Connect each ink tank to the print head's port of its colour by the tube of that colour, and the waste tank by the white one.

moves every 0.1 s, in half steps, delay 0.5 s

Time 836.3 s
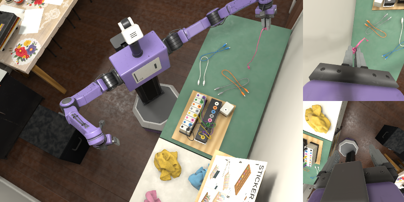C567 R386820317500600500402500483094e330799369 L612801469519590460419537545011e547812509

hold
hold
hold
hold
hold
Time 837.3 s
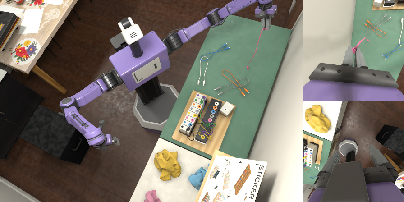C567 R386820317500600500402500483094e330799369 L612801469519590460419537545011e547812509

L490494389496498498500
L488492354489496497500
L484492330480494494500
L483496320473490492500
L483508317469490493500
L482520318466488493500
L479538321466488496500
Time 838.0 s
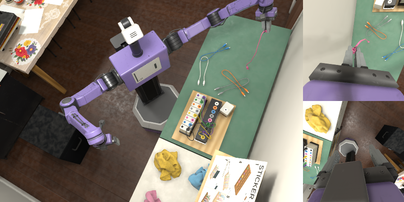C567 R386820317500600500402500483094e330799370 L611800460520590460418537544011e548811505

L477554325468488497500
L476566329470490500500
L471578336473492503500
L461588346476494509500
L448600361478496512500
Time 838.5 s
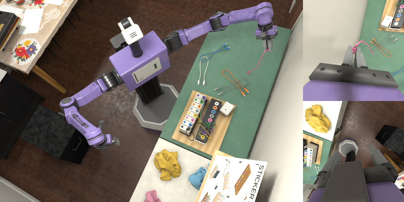C567 R386820317500600500402500483094e330799370 L608802424527581447418548531011e551814498

L424612388481498515500
L404620417484500518500
L385626451485504522500
L374626475488508528500
L364628492490512531500
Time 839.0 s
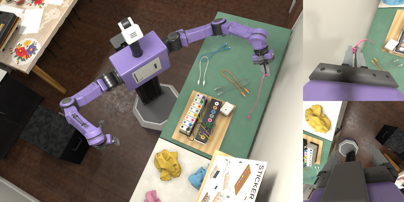C567 R386820317500600500402500483094e330799370 L604814397529572437416550519011e552819492

L361628500493516534500
L358628503494520535500
L357628504496524539500
L355628505497526541500
L355626505495530542500
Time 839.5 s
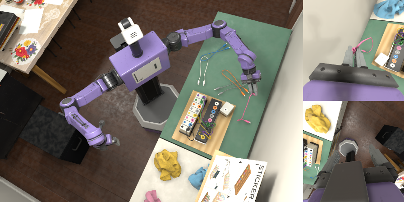C567 R386820317500600500402500483094e330799370 L583838383518569429409539516011e552826499

L361626503497532541500
L373626500497532538500
L397624494496526531500
L425616490498518521500
L454594488498510513500
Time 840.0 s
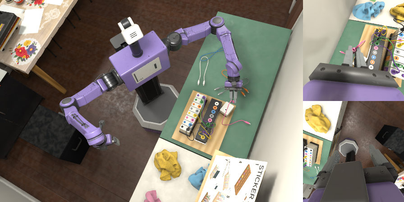C567 R386820317500600500402500483094e330799370 L560860383494568427406520526011e550829506

L475570488
L486546491
L495528494
L497516497
hold
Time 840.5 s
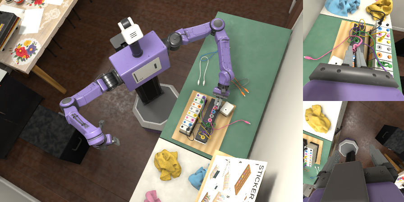C567 R386820317500600500402500483094e330799370 L539882382468562429409501542011e550833503

hold
hold
hold
hold
hold
